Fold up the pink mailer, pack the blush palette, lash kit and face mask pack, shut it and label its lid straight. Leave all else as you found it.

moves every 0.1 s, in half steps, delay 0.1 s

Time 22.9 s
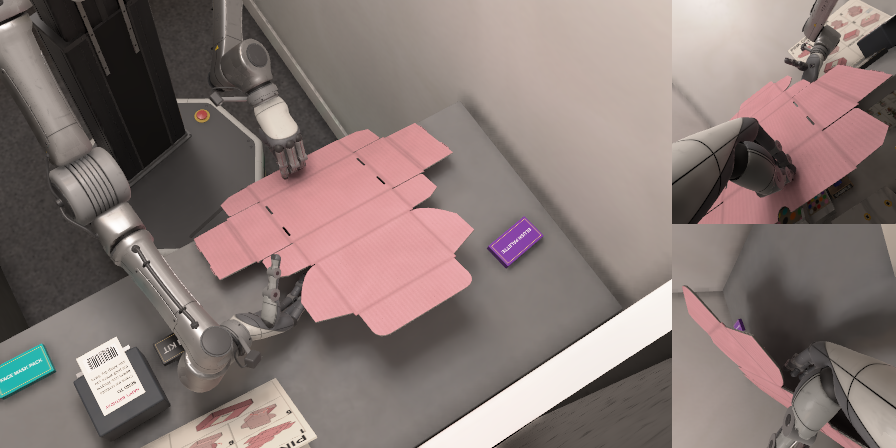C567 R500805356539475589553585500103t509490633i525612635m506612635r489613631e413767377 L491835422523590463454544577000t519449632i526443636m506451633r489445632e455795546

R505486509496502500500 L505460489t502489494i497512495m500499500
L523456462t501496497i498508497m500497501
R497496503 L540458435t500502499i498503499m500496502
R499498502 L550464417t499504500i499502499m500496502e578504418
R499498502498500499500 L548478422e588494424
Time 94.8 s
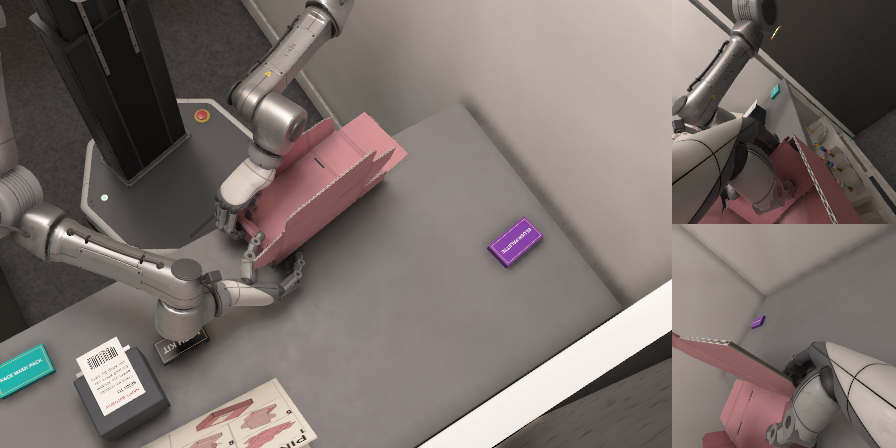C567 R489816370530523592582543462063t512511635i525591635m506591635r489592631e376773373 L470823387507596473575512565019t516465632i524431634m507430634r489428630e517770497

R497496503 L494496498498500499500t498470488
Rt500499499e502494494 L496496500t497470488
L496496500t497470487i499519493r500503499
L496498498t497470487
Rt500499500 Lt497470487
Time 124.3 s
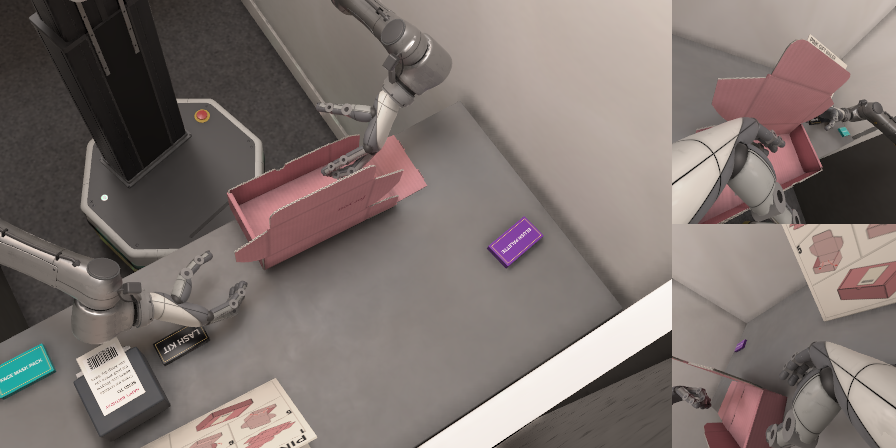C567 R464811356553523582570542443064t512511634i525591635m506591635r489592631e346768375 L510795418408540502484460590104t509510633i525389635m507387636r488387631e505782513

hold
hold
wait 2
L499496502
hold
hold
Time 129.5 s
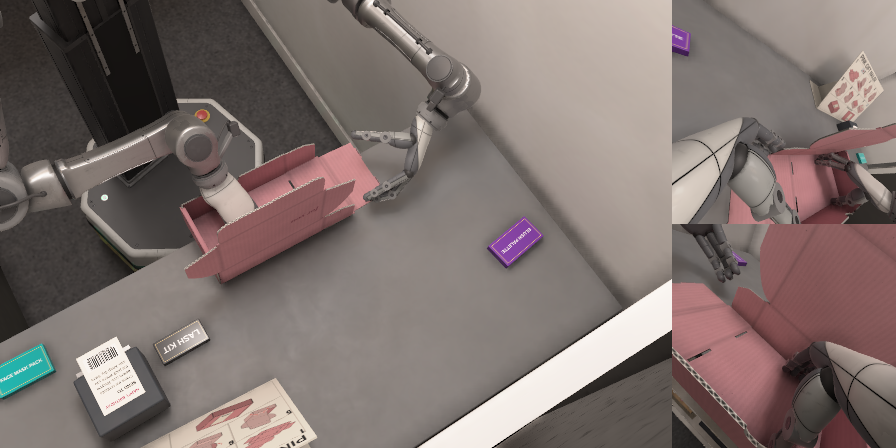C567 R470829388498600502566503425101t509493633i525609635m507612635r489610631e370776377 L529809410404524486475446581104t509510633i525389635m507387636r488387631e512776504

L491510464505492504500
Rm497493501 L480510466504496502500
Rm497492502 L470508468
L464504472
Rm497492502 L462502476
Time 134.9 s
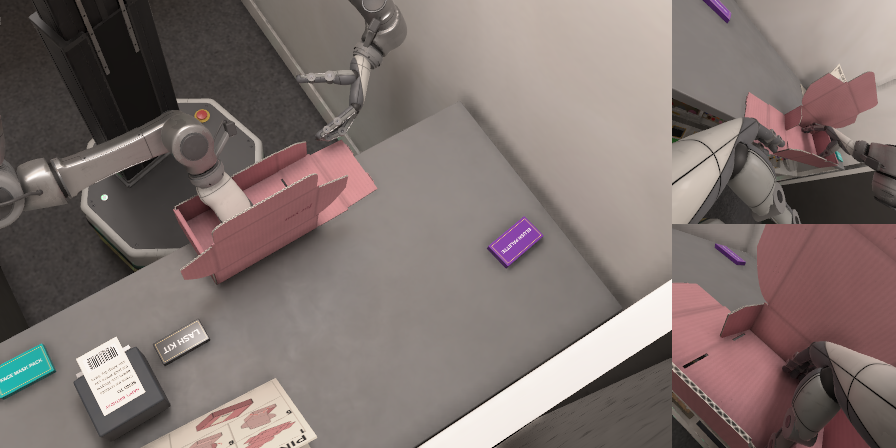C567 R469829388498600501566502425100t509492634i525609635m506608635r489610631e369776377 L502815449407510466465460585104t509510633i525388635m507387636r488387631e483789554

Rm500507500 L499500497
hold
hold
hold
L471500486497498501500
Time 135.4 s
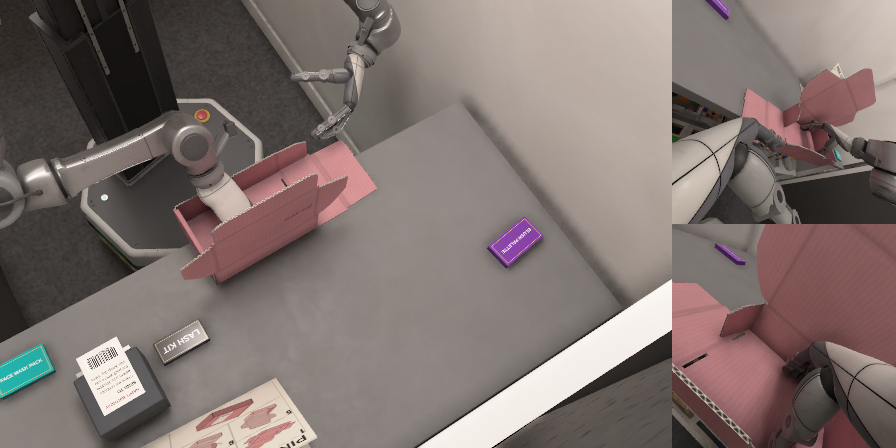C567 R469829388498600501566502425100t509492634i525609635m506608635r489610631e369776377 L501815449407509465465460585104t509510633i525388635m507387636r488387631e481789554

Rm501508501 L451502473495498502500
L469500465496498500500
L503496462
Rm500508501 L520496456500502500500
L524498454
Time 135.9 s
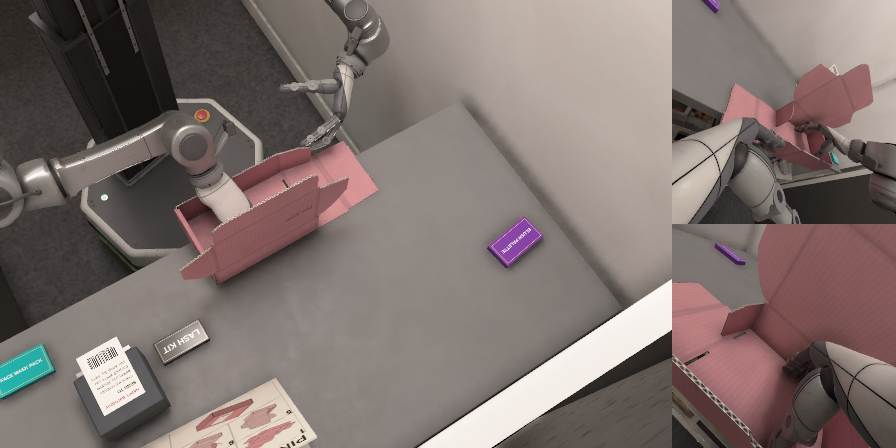C567 R469829388499600501566502425101t509493634i525609635m507610635r489610631e369776377 L496815441407508464464462585104t509510633i525389635m507387636r488387631e477791550

L517498449497502501500i500498499
L506496444497502501500
Rm501505500 L489496443498502499500i501496499
Rm501504500 L477496447498502499500
L463498454
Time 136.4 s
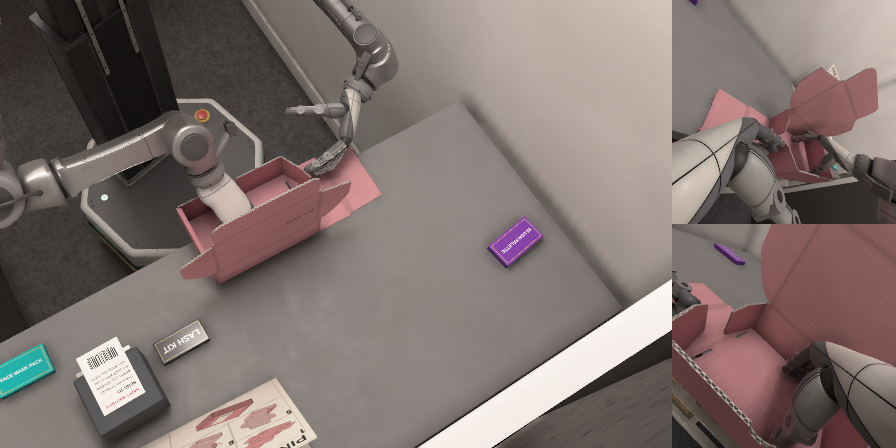C567 R469829388499600501566502425100t509494634i525609635m506612635r489610631e369776377 L498815427406506467467464587104t509510633i525387635m507387636r488387631e484792537

Rt500497499m501503500 L455500464500502500500
Rm501503501 L451500477i500501500m499500500
Rm501502501 L452500486497502501500
L458502497497502501500
Rt500497499m501501501 L466502503
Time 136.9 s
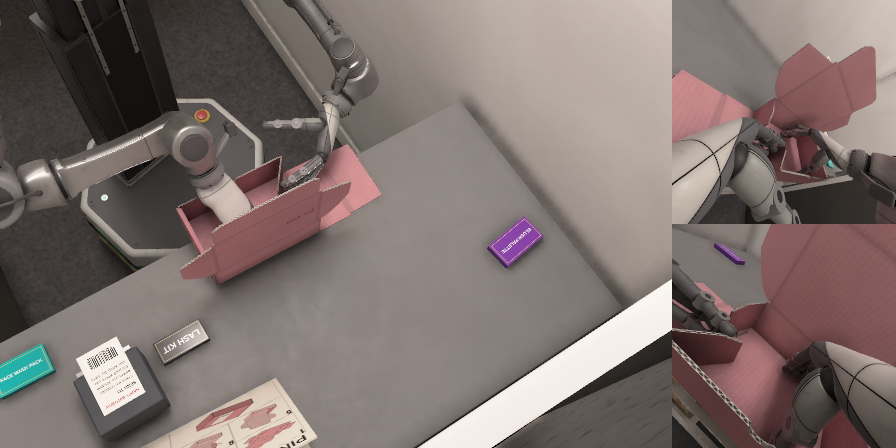C567 R469829388498600501566502425100t509494634i525609635m507612635r489610631e369776377 L486815419405505468468465588104t509510633i525387635m506387635r488387631e479794532

Rt499496499 L476500505500502500500
L485500505m500501499
Rm500500501 L493500501m500501500
L500500500r501501500
Rm500500502 L514498497
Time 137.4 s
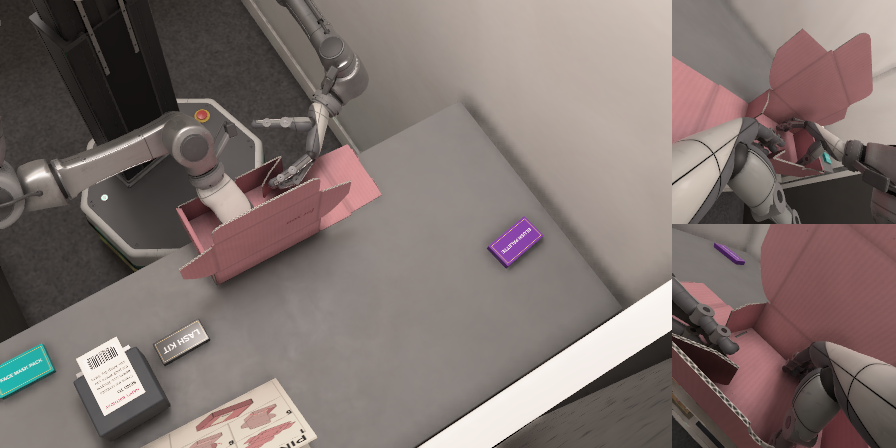C567 R469829387499600501566502425100t509493634i525609635m507611635r489610631e369776377 L481815420405505469469465588104t509510633i525387634m506388635r488386631e475794534

Rm500499502 L530496495
L547496502500498500500
L559498514502496501500e528494496
L566504534498498504500r499500500
Rm500498501 L563508552492502508500
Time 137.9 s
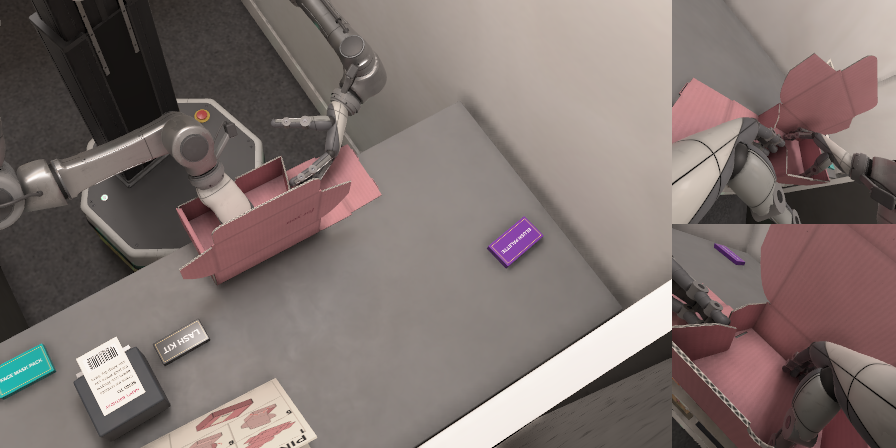C567 R469829387499600501566502425101t509493634i525609635m507611635r489610631e369776377 L493814422406505467468464588104t509510633i525387634m506388635r489387631e481793532

Rm500498502 L551508569489502511500
L537508578489502511500
L524514584489502511500
L514524582491502511500
Rm500497501 L510546569491502511500
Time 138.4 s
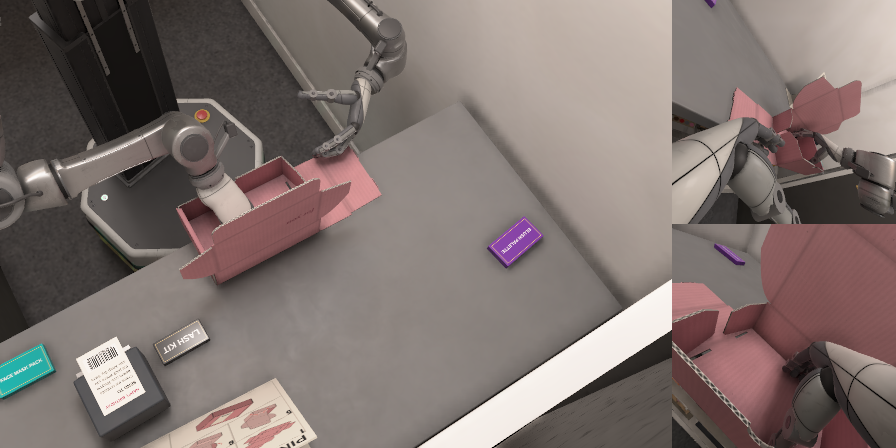C567 R469829387499600501566502425101t509493634i525609635m506611635r489610631e369776377 L504817442405493469472470591104t509510633i525387634m506388635r488387631e485791540

L507568551488504512500
Rt499496499 L505582528488504512500
L503582514492502510500
Rm500496502 L500552506496502505500
hold
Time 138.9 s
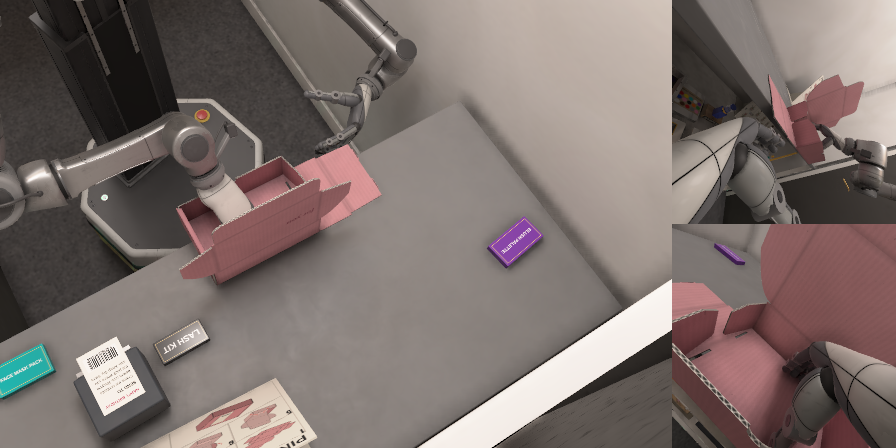C567 R470829387499600501566502425101t509492634i525609635m506610635r489610631e369776377 L506836452406479472477476594104t509510633i525387634m506388635r488387631e490790533

hold
Rm501497502
L499500497
Rm501496502 L509500484
L517498470
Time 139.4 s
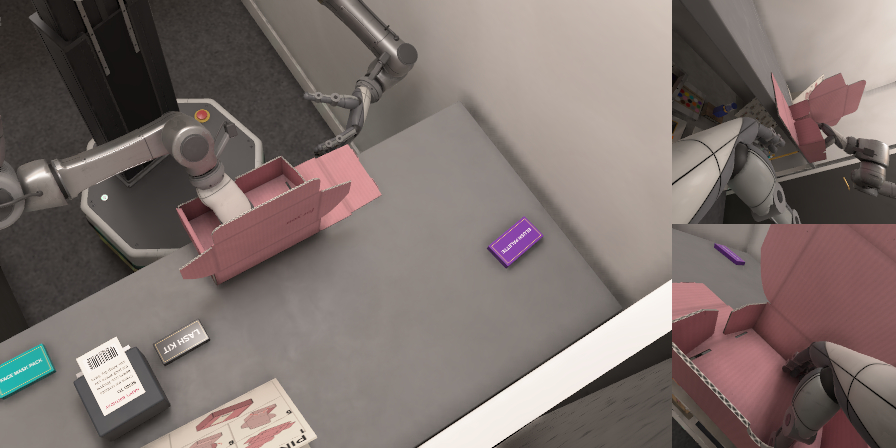C567 R469829387499600501566502425101t509493634i525609635m507611635r489610631e369776377 L506837452406480472477476594104t509510633i525387634m506388635r488387631e491790531

Rm500495501 L520498463500502500500
L518496466t500497501i500503501m500501500r500503500
L512480477m500502500
L504462491t500497501i500505501m500501500
Rt500498499 L497454497t501497500m500504500r500503500
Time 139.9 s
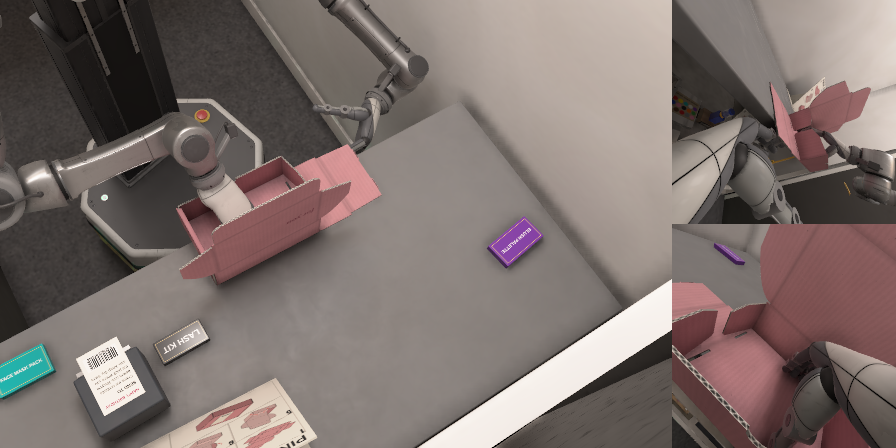C567 R470829387499600501566502425101t509492634i525609635m506610635r489610631e369776377 L511834444406480473478476595102t509508634i525390635m506389635r488389631e497788522

Rm500496502 L496452494501500498500t500493501i500505501m501502500r500505500
Rt500498499 L494448489505504493500t500481503i499511502m501505500
Rm500494502 L492444484508508486500t500477502i500515502m501506500r500505500
Rt500498500 L488444478510512480500t500470500i500519502m501508500
L480448474514514478500t500476497i500515500m500507500r500503500
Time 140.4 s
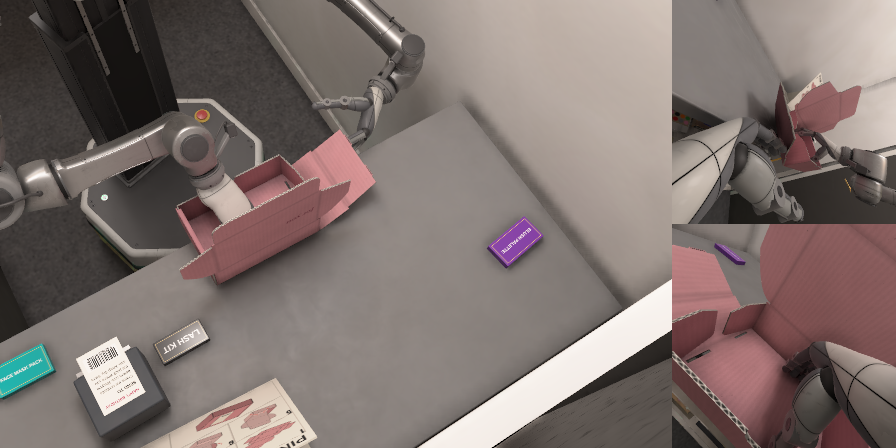C567 R469829387498600501566502425102t509491633i525609635m506610635r489610631e369776377 L509821441403488477480473594071t512487637i523402637m507397636r488396631e493789532

Rt500501500 L476452468514514476500t499481496i500513499m500507500r500504500
Rt500501500 L475460461514514476500t499483493i500511498m500512498
Rm501496502 L480468450514514478500t497497497i501505498m500508499
Rt500501500 L484474439513512479500t497509500i501502499m500510500r500512501
L487482438512512481500t496522503i501493500m500503501r500513500
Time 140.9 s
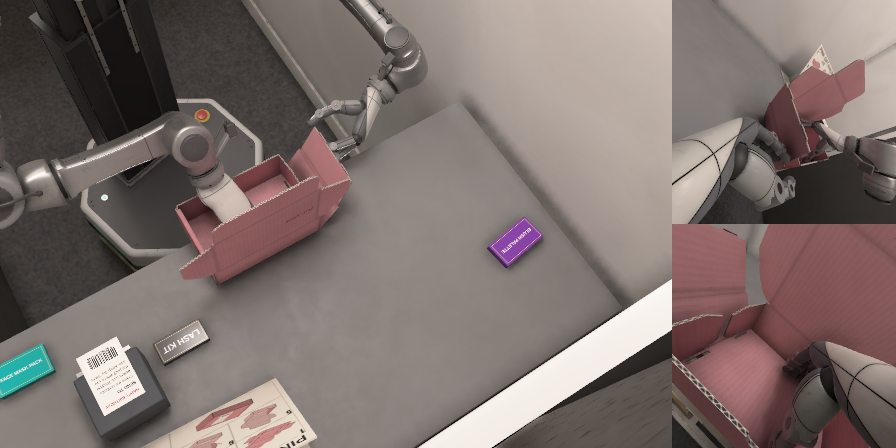C567 R469829387499600501566502425101t509492633i525609635m506610635r489610631e369776377 L504811431401513490486463592030t517463631i524421635m507411635r488401631e498787532

L489490439511510483500t497516502i501496500m500506500r500514500
L501500435507506488500t498512501i501492500m500499500r500504500
L518508432t499509500i501489500m500496500r500497500
L531514431t499508500i501486500m500493500r500494500
L537514431i501488500r500495500
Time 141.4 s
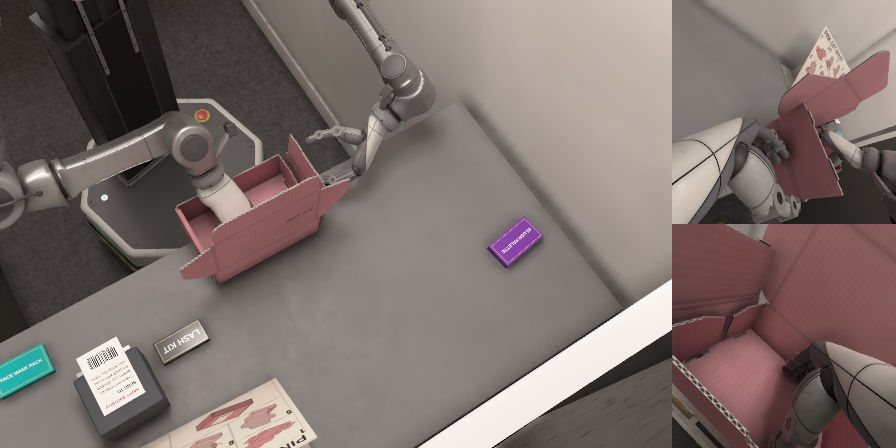C567 R469829387499600501566502425100t509493633i525609635m507610635r489610631e369776377 L506811414403523497488458590057t513485634i525412635m507412635r488412631e506782516

L539514438
Rm500496502 L537510442
L532492440
L522472438i500499500
L492476447i500504500
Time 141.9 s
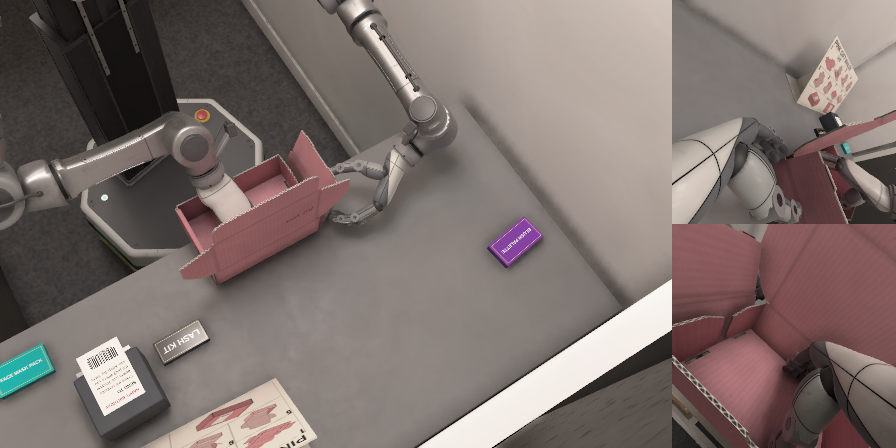C567 R469829387499600501566502425100t509493633i525609635m507609635r489610631e369776377 L516812396403523497488458590067t512489634i525403635m506409635r488408631e512772493

L464490461i500505500
L459498479500498500500i500505500
L466498492
L474498504
L478498510
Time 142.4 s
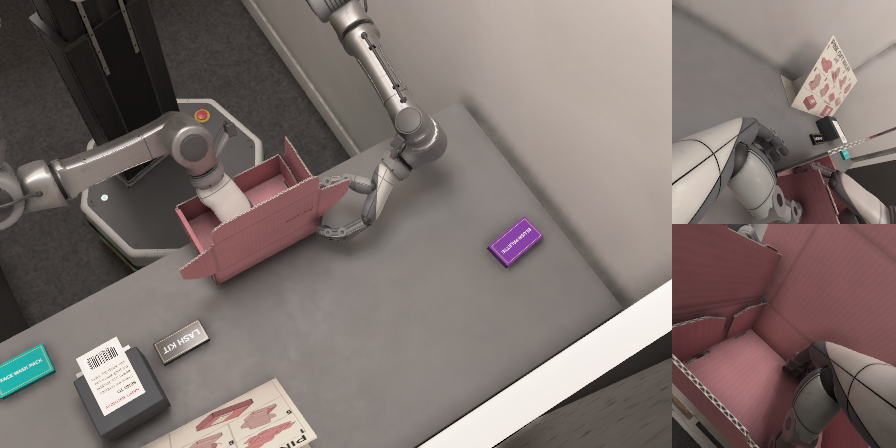C567 R469829387499600501566502425100t509493633i525609635m507609636r489610631e369776377 L508810389403523497487458590065t512490634i525409635m506409635r488408631e510772488

L478500506
L480502496
L479506489
L479508489
Rm500496501 L482514492
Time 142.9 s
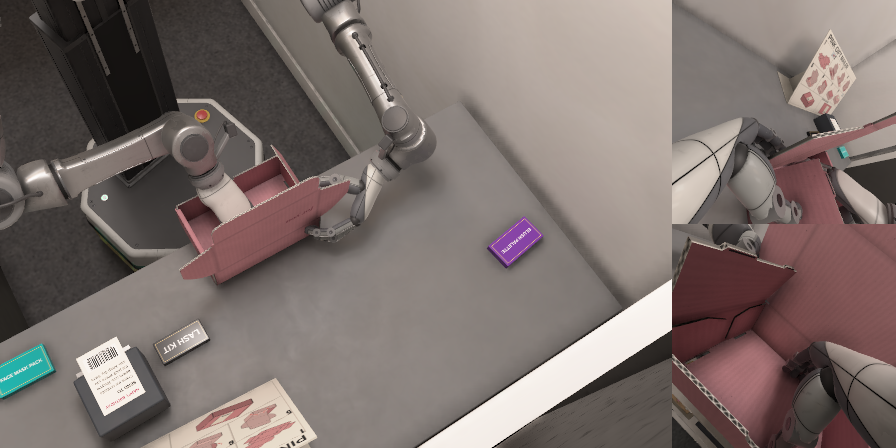C567 R469829387499600501566502425100t509493633i525609635m506609636r489610631e369776377 L503811388403523497487458590065t512490634i525409635m506409635r488408631e507775490

L485520494t500498500
L489526495
L492528499t501495500
Lt501494501
L497510501t501493501
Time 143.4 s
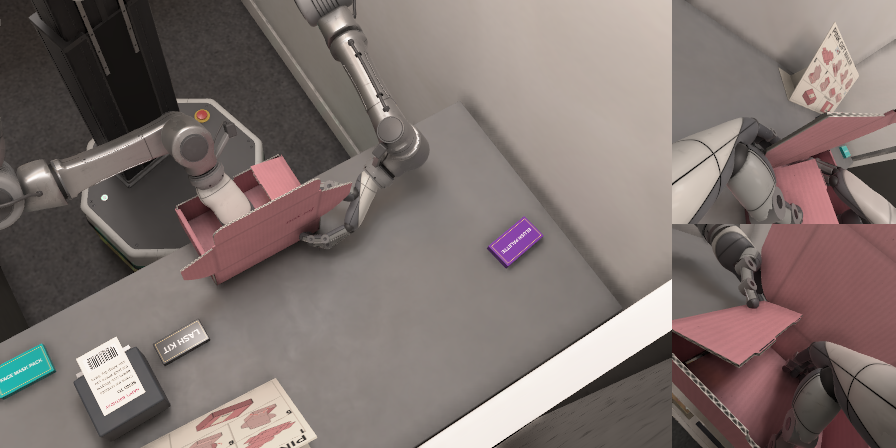C567 R469829387499600501566502425100t509493633i525609635m507610635r489610631e369776377 L501815387403522497487457590068t512493633i525409635m506409635r488408631e505774487

Rm500496502 L499506502t501493501
Lt501492500
hold
Lt501492500
hold
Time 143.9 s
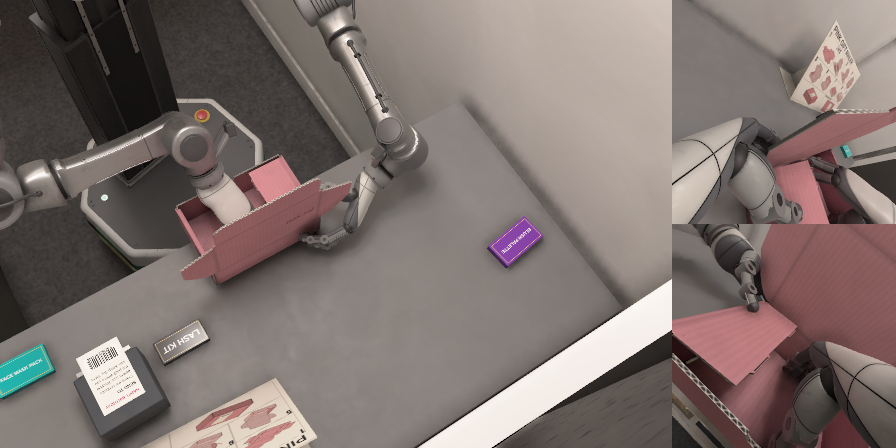C567 R469829387499600501566502425100t509493633i525609635m507610635r489610631e369776377 L501816387403523497487457590066t512491634i525409635m506409635r488408631e505775487

Lt500494500i499503500m500501500
R497504503t501504500i499496500m500495501r500497500 Lt500491499i499505500m500503500
R497486503t501508500i499493500m500493500r500493500 Lt501486499i499507500m500504500
R497458501t502510500i500491500m500489500r500490500 Lt500498500i500498500m500499500
R500424500t502510500i500490500m500490500r500489500e514480476
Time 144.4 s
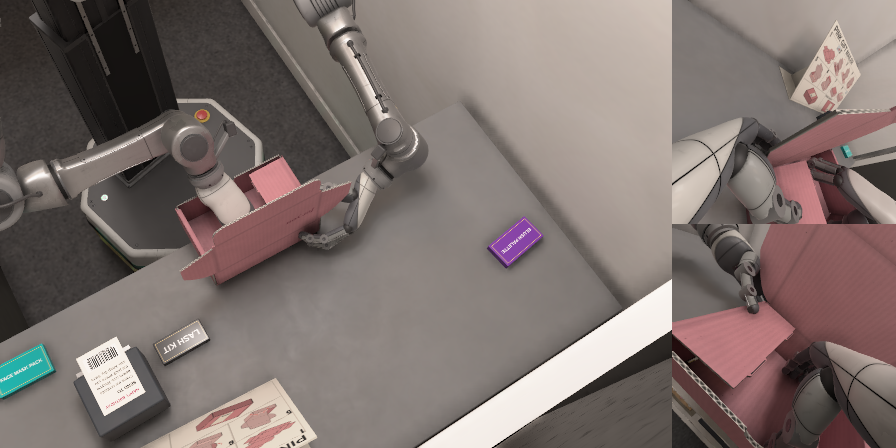C567 R469827388497600503566504425088t510499634i524603635m507605635r489605631e369776377 L501816387403523497487457590060t512489634i524414635m506411635r488408631e505775487

R500420504500494500500t502510500i500490500m500490500r500489500e514476471 Lm500497500
R502448510498486499500i500489500m500489500r500490500 Lm500499500
Rt501506501i500495500m500494500r500495500
Rt501505501i500495500m500495500r500495500 Lt500498500
R499498502t500501500i500499500m500499500 L499498502500500500500
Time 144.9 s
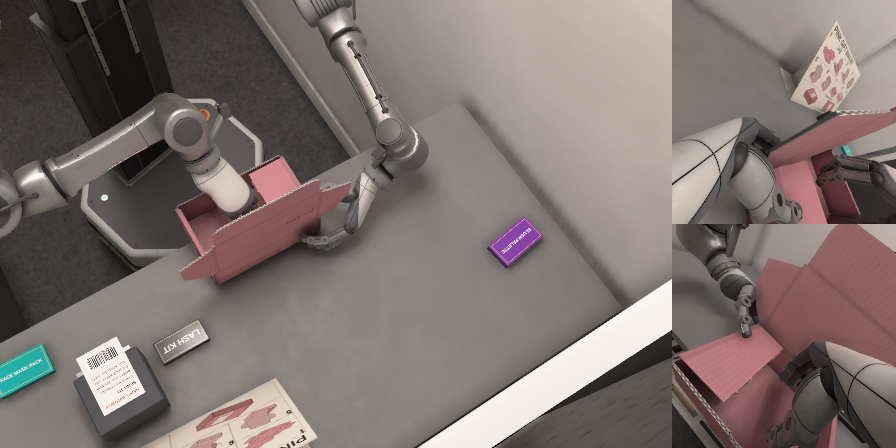C567 R469814388497600502570504429062t512511634i525590635m507590636r489591631e371772372 L501816387403523497487457590065t512490634i525410635m507409635r488408631e505775487

Rt500503500i500497500m500499500
Rt500503500i500497500m500499500 Lt500497500
Rt500504500m500498500
Rt500504500i500498500m500497500
Rt500499500i500501500m500499500 Lt501496500
R500496504498494499500 L498502504
